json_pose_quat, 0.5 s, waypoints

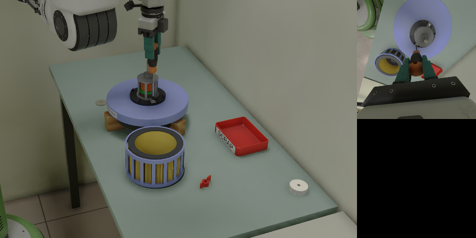R 349 448 284, 2 -1 -100, 19 98 0, 30. Base. Camera 760 -981 998, -18 82 -54, 97 24 3
{"arm": {"position": [0.349, 0.448, 0.284], "rotation": [0.010, 0.093, 0.996, -0.002], "gripper": 0.030}, "base": [0.000, 0.000, 0.000]}

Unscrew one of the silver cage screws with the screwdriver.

{"arm": {"position": [0.349, 0.446, 0.279], "rotation": [0.007, -0.464, 0.886, 0.001], "gripper": 0.021}}
